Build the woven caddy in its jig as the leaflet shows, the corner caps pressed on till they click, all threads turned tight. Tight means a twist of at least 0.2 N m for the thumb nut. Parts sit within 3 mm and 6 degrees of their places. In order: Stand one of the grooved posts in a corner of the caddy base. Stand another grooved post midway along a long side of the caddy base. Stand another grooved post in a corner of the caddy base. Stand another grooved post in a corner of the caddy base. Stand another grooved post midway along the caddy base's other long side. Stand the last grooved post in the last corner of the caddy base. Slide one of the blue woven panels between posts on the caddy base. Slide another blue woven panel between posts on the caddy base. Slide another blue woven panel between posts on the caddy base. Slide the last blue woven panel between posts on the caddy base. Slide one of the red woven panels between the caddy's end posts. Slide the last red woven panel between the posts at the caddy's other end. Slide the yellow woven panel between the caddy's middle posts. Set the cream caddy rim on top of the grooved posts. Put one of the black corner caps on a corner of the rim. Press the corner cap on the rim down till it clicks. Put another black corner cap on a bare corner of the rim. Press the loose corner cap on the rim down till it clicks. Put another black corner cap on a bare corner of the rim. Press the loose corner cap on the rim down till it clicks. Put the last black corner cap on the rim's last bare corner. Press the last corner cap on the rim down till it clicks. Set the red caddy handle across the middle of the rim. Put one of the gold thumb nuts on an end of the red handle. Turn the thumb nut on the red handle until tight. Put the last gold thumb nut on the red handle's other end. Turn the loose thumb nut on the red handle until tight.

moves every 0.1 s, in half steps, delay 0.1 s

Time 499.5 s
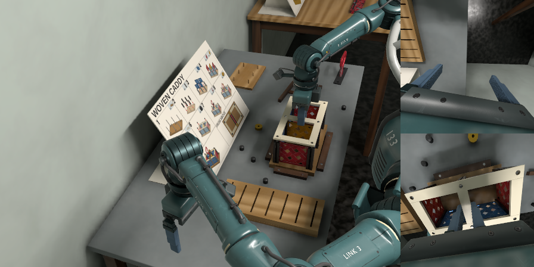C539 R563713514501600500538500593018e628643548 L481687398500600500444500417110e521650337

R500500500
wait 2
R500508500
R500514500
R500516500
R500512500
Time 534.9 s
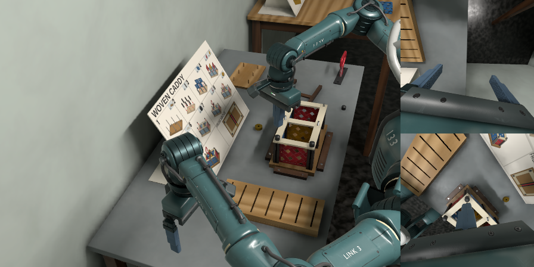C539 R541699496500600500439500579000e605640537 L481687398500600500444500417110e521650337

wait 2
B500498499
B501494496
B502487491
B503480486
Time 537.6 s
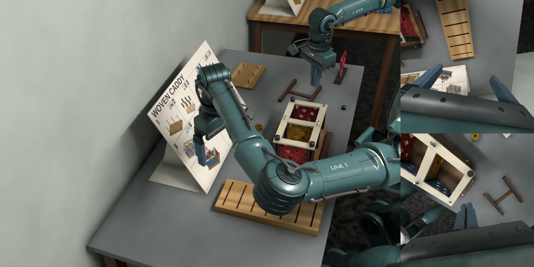C539 R579700545500600500455500589006e649640574 L497687459500600500430500429110e526650391

R582550542
R580556541500502500500
R575564537501502498500
R568568534501504498500e569530512
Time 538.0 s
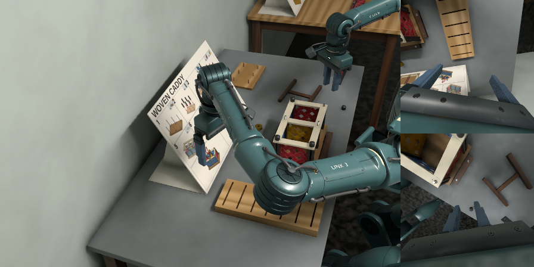C539 R595710553499600500456500590032e665646580 L498687459500600500430500429110e526650391

R556564527
R544552524500502500500
R530542515
R516536509
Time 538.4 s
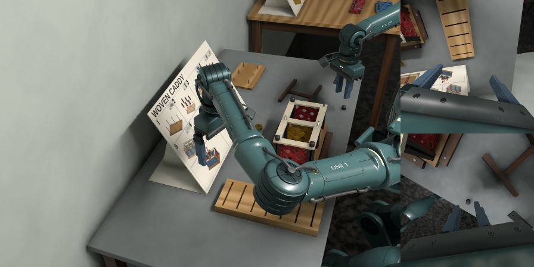C539 R608724560500600500458500591032e679654582 L498687459500600500430500429110e526651391

R506524502
R502516501
R500508500
hold
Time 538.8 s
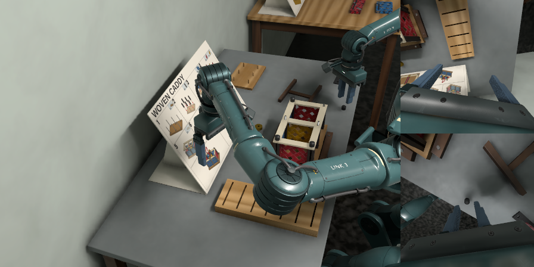C539 R609729560500600500458500591032e679656582 L498687459500600500430500429110e526651391

hold
R500500500
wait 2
R502516501
R503532499
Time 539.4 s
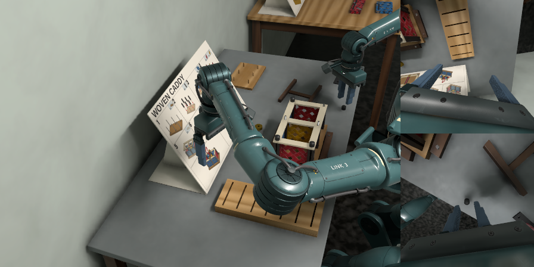C539 R609730561500600500458500591032e679656582 L498687459500600500430500429110e526651391

R503538499
R500532500
R500522500
R500514500
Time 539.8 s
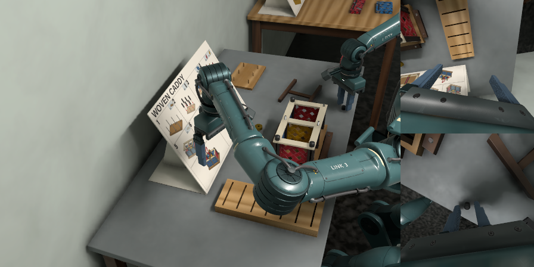C539 R610737560500600500458500591032e678659583 L498687459500600500430500429110e526651391

R500508500
hold
hold
R500500500500500500468
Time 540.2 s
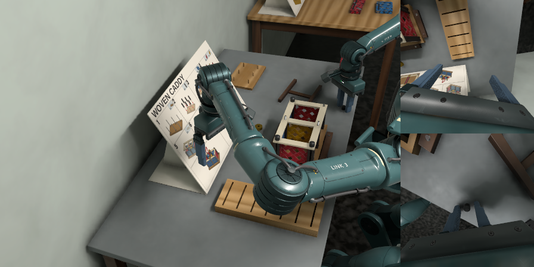C539 R610738560500600500458500591032e678660583 L498687459500600500430500429110e526651391

hold
hold
hold
hold
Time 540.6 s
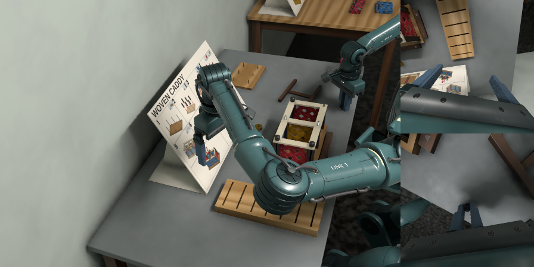C539 R610738560500600500458500591014e678660583 L498687459500600500430500429110e526651391

hold
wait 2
R500480500
R498458499e508474497
R490436489500498500500
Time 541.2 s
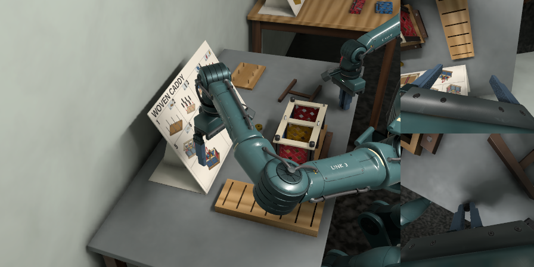C539 R610734560500600500458500591013e679657582 L498687459500600500430500429110e526651391

R478424475501494498500
R463420460501490498500
R452424449500486500500
R447428442500484500500
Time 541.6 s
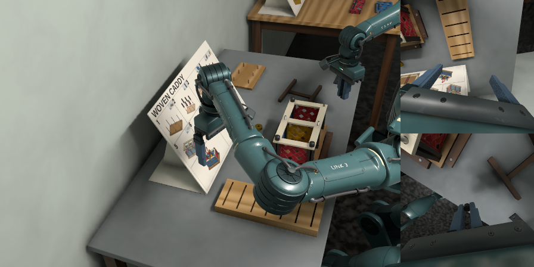C539 R604720555500600501454500589013e674652581 L498687459500600500430500429110e526651391

R447428442498484499500
R447430442498486499500e432458477
R446438444500486500500e433458473
R450458445500488500500e436468472
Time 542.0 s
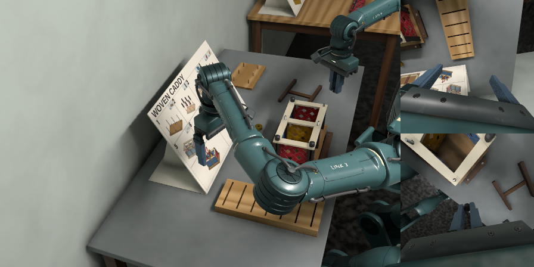C539 R593705543501600500444500583013e661643578 L498687459500600500430500429110e526650391

R455480452500490500500
R468500464500492500500
R479512478
R490516489
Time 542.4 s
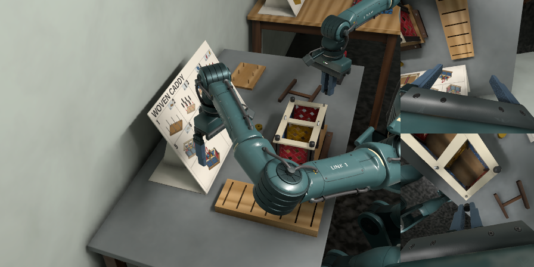C539 R585702534501600501439500579013e649639573 L498687459500600500430500429110e526650391

R497514497
R500510500
hold
hold
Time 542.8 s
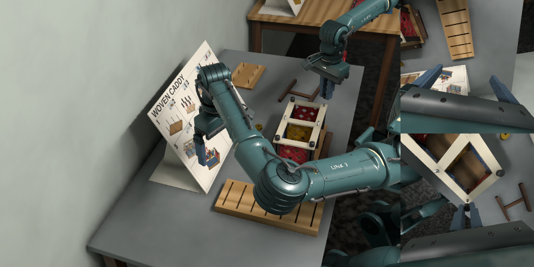C539 R584704533501600501439500579013e647640573 L498687459500600500430500429110e526650391

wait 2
R497512501
R497522501499500502500
R498526499
R500518500
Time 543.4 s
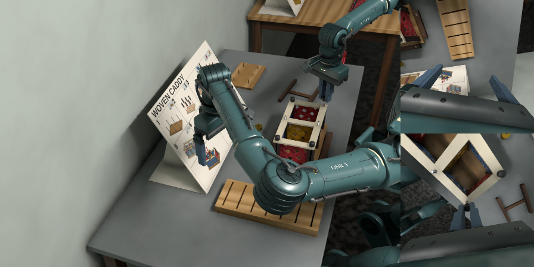C539 R584707533500600500439500579013e646641573 L498687459500600500430500429110e526650391

R500512500
R500508500
R500506500
R500506500
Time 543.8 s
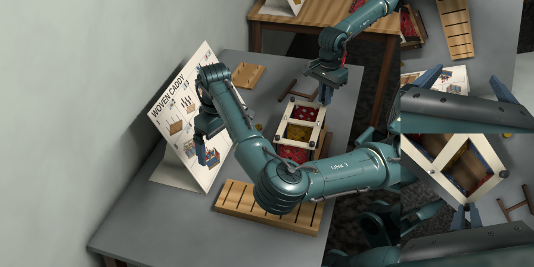C539 R583710533500600500439500579013e646643573 L498687459500600500430500429110e526650391

R500508500
R500508500
R500508500
R500508500
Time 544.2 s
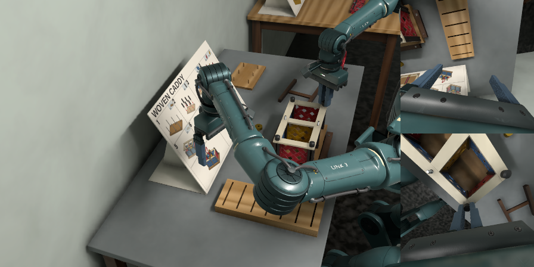C539 R584711533500600500439500579013e646643574 L498687459500600500430500429110e526650391

R500506500
hold
hold
R500502500500500500510
hold
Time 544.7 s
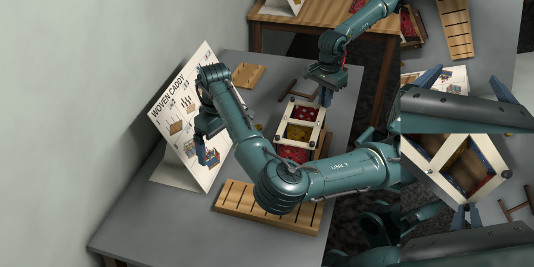C539 R584712533500600500439500579013e646644574 L498687459500600500430500429110e526650391

hold
hold
R500494500
R500486500
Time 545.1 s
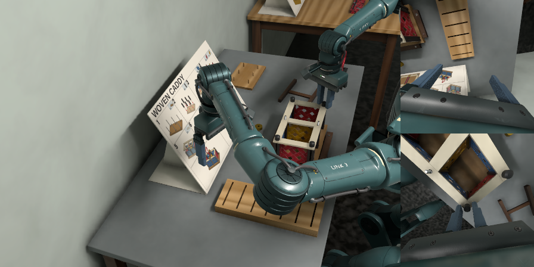C539 R584712533500600500439500579023e646644574 L498687459500600500430500429110e526650391

R500478500
R500476500
R500482500
hold
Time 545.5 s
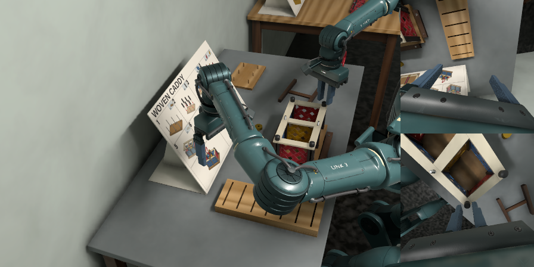C539 R584707533500600500439500579023e646642573 L498687459500600500430500429110e526650391

R500498500
R500500500500500500477
hold
hold
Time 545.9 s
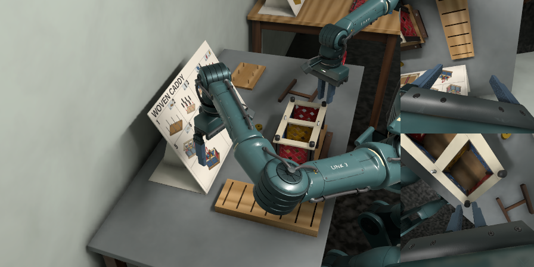C539 R584707533500600500439500579013e646642573 L498687459500600500430500429110e526650391

hold
hold
hold
hold
R500506500
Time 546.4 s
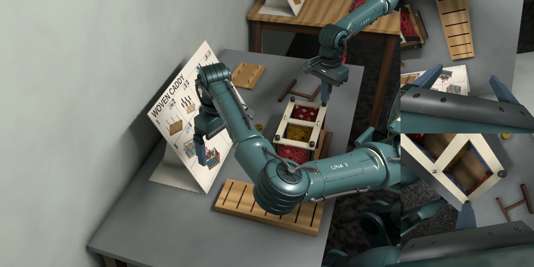C539 R584707533500600500439500579000e646642573 L498687459500600500430500429110e526650391

R500514500
R500518500
R500520500
R500526500
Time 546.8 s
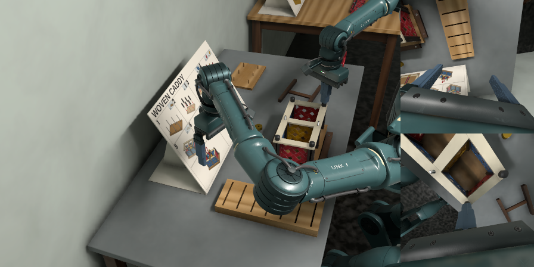C539 R584709533500600500439499579000e646643573 L498687459500600500430500429110e526650391

R499532502
R499532502
hold
hold
R499510502
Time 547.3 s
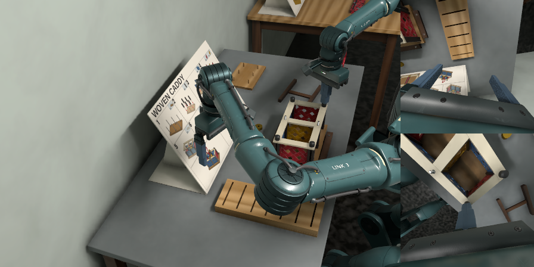C539 R584709533499600501439499579000e646643574 L498687459500600500430500429110e526650391

R501486503499498497536
R505458513e520478500
R514440528499496502500e536472503
R528460560499490502500
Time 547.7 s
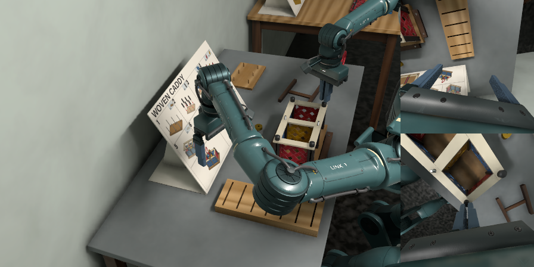C539 R584703535500600500438500578014e649640574 L497687459500600500430500429110e526650391

R540490587500486500500
R547508603500484500500
R549512604500484500500
R550512607501484498500
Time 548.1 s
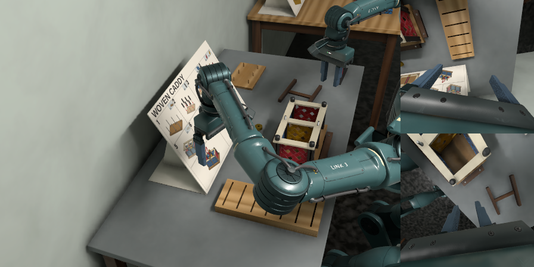C539 R591701550500600500431500573036e661643578 L498687459500600500430500429110e526650391

R550512607503484499500e570522511
R548512606502484501500e565520506
R549510604502484501500e562520503
R549512604500482500500e552522501
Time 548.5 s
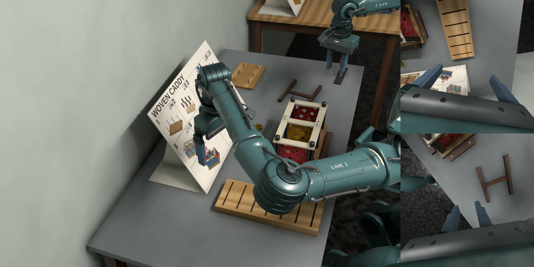C539 R603704574500600500423500563036e679650581 L498687459500600500430500429110e526650391

R548512606500482500500e544520499
R548512606500484500500
R549512604503484499500
R544512593503484499500
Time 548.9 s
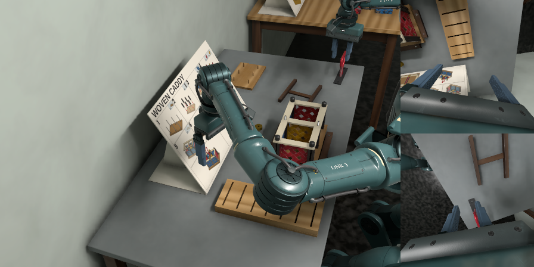C539 R612706594500600499416500555036e686653581 L498687459500600500430500429110e526650391

R537510581502486501500
R526514560500490500500
R516518538500494500500
R507520518
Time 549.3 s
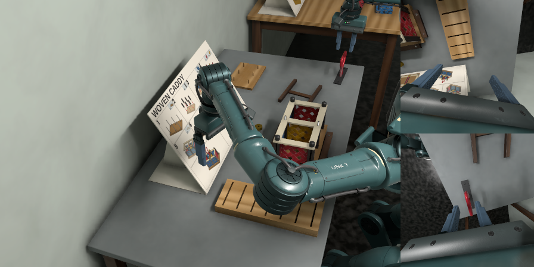C539 R620709611500600500411500546036e689656581 L498687459500600500430500429110e526650391

R503518508
R500512500
hold
hold
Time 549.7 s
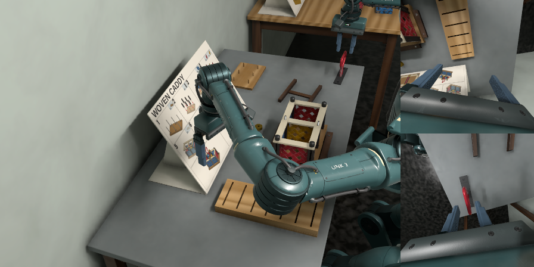C539 R621712613500600500411500546036e689657581 L498687459500600500430500429110e526650391

R500500500
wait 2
R499516502502500501500
R497536503504498502500
R497554503
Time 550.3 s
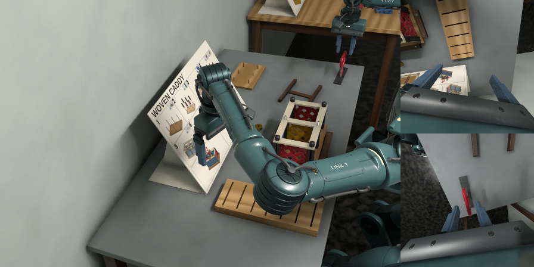C539 R620715613499600501411499545036e689658581 L498687459500600500430500429110e526650391

R498560504501500503500e499512502
R499560502
R500552500
R500542500
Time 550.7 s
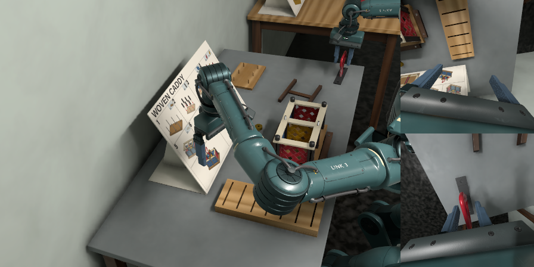C539 R620727614498600501411498545036e689661582 L498687459500600500430500429110e526651391

R500530500
R500520500
R500514500
hold
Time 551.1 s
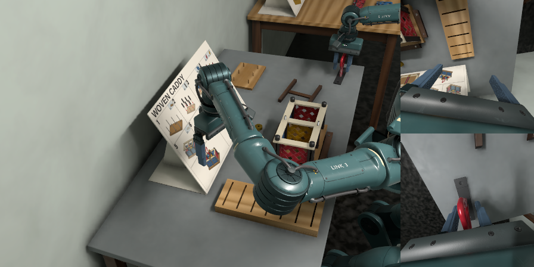C539 R620732613498600501411498545036e688663582 L498687459500600500430500429110e526651391

R500502500
R500500500500500500464
hold
hold
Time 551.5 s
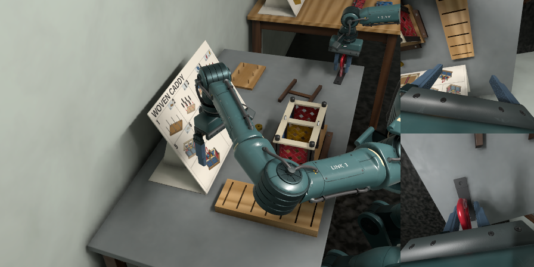C539 R620732614498600502411498545026e688663582 L498687459500600500430500429110e526651391

hold
hold
hold
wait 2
R500478500
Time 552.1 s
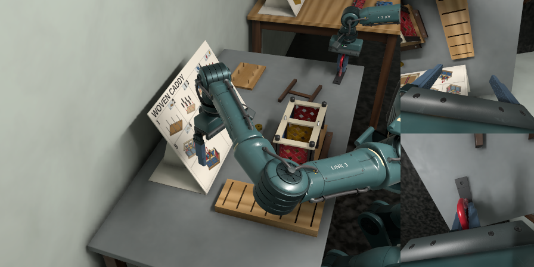C539 R620732614498600501411498545008e688663582 L498687459500600500430500429110e526651391

R499456497
R490442483500508500500
R479442463500516500500
R464448438500526500500
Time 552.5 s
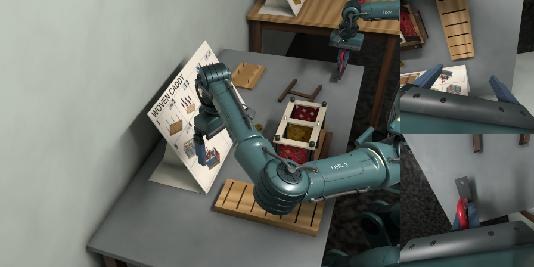C539 R619725612498600502412498547008e689661582 L498687459500600500430500429110e526651391

R454456421498534499500
R448462410498538499500e464472502
R448464410498540499500
R448464410498540499500
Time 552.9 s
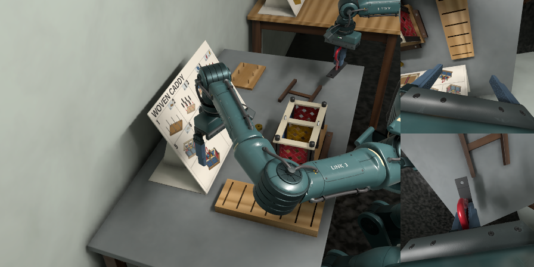C539 R611715597499600502424498565008e685656582 L498687459500600500430500429110e526650391

R448462410498540499500
R448462410498540499500
R448462410499540502500e440466492
R448464410500540500500e440460487
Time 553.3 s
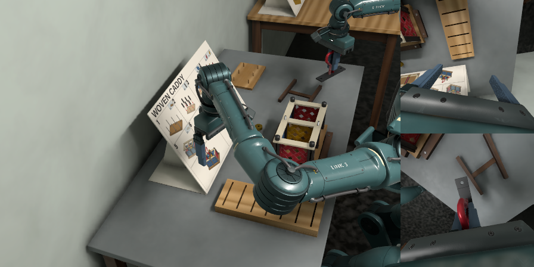C539 R600708579500600502445498584008e675651581 L498687459500600500430500429110e526650391

R448462410500540500500
R449462408498540499500
R448462410497540501500
R448464410497540501500
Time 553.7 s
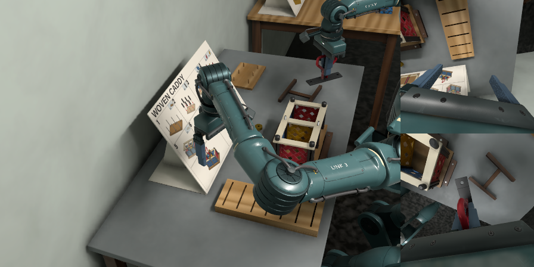C539 R587699557500600502475498597008e658641577 L498687459500600500430500429110e526650391

R448470410500540500500
R448480410500540500500
R446490409500540500500e427470453
R447504407497540501500e428478451
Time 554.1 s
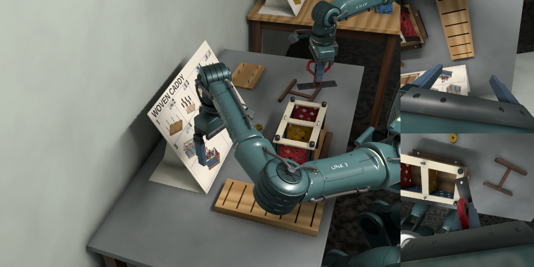C539 R578694541500600502499498600008e646637571 L498687459500600500430500429110e526650391

R446512409497538501500e426486448
R453518418499534502500
R460518430500530500500
R471520450500522500500
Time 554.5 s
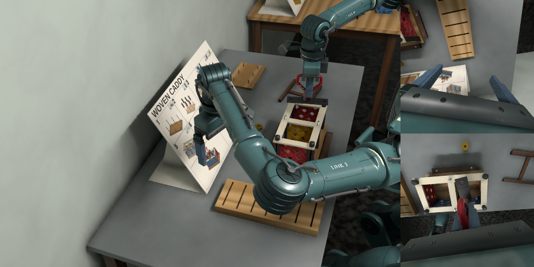C539 R566696520500600501528499596008e628633558 L498687459500600500430500429110e526650391

R479520467500514500500
R489520484499506502500
R496516494
R500510500
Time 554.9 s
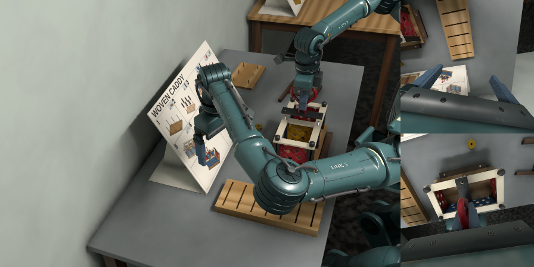C539 R562700514501600501537499593008e625634555 L498687459500600500430500429110e526650391

hold
hold
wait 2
R502504501499502497500
R503508499499504497500
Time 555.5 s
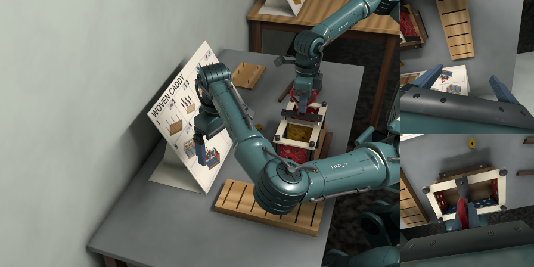C539 R562701514500600501537499593008e624635555 L498687459500600500430500429110e526650391

R503510499
R501506498
R500506500
hold
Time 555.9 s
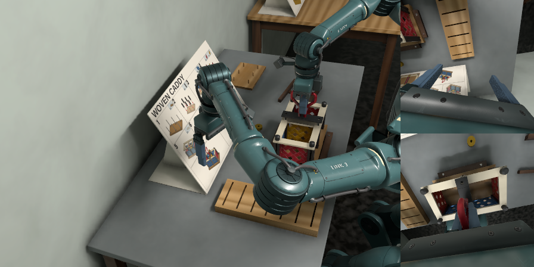C539 R563703514501600500538499592008e624635555 L498687459500600500430500429110e526650391

R500506500
R500506500
R500506500
R500506500
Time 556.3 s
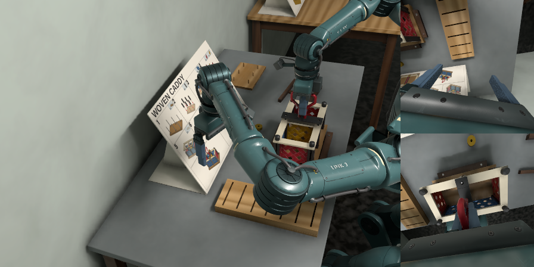C539 R563704514501600500538499592008e624636555 L498687459500600500430500429110e526650391

R500506500
R500506500
hold
hold
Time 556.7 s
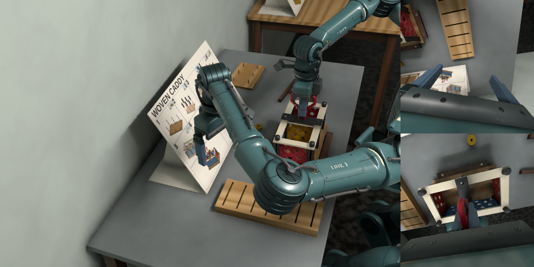C539 R563705514501600500538499592008e624636555 L498687459500600500430500429110e526650391

hold
R500506500
R500512500
R500512500
R500508500
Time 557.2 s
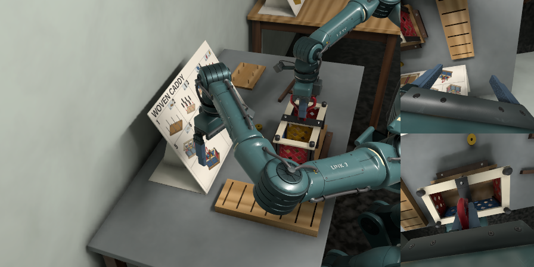C539 R563706514501600500538499592008e623637556 L498687459500600500430500429110e526650391

hold
R500506500
hold
hold
R500506500499500497522
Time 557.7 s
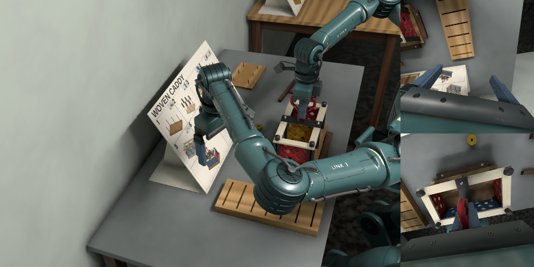C539 R563707514500600501538499592008e623637556 L498687459500600500430500429110e526650391

hold
hold
hold
hold
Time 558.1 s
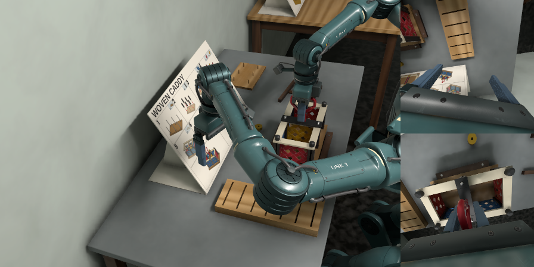C539 R563708514501600500538499592030e623638556 L498687459500600500430500429110e526650391

hold
R502488501
R502466501
R500436500
R500408500
